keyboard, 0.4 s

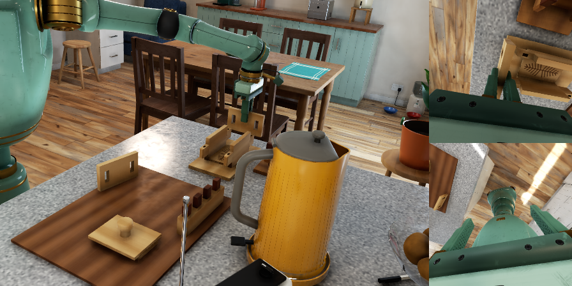R -611 120 817, 0 100 0, -98 0 -22, 110. L 135 469 1211, 0 100 1, -46 1 -89, 11. Base. Camera 568, 3 42 91, 100 -8 0

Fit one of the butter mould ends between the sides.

L> d1 f10 w1 x11
